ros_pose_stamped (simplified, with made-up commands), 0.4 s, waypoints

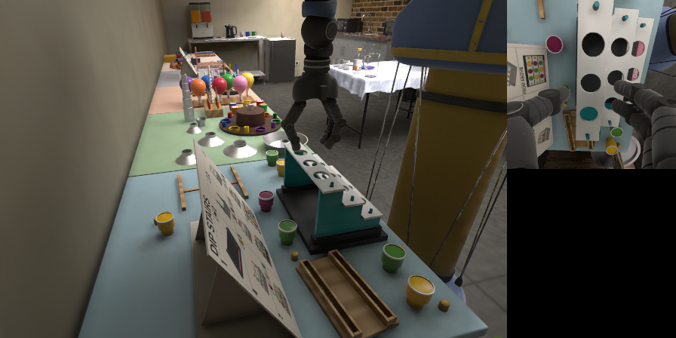R 586 -134 247, -2 0 -100, -89 46 2, 61, tips 0 -43 177, 15 41 178, -15 41 178. Base. Camera 1147 303 543, -56 -68 -47, -76 65 -3
pose: {position: {x: 0.5863, y: -0.1345, z: 0.2466}, orientation: {x: 0.521, y: -0.853, z: -0.004, w: 0.009}}
gripper: {position: 0.0614}
thumb: {thumb_x: 0.0000, thumb_y: -0.0428, thumb_z: 0.1767}
index: {index_x: 0.0152, index_y: 0.0411, index_z: 0.1782}
middle: {middle_x: -0.0152, middle_y: 0.0411, middle_z: 0.1777}
base: {forward: 0.0000, left: 0.0000, turn_left: 0.000}

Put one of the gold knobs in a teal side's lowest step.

pose: {position: {x: 0.5872, y: -0.1370, z: 0.2462}, orientation: {x: 0.522, y: -0.853, z: -0.006, w: 0.009}}
gripper: {position: 0.0616}
thumb: {thumb_x: 0.0000, thumb_y: -0.0427, thumb_z: 0.1768}
middle: {middle_x: -0.0152, middle_y: 0.0411, middle_z: 0.1778}
base: {forward: -0.0033, left: 0.0102, turn_left: 0.002}
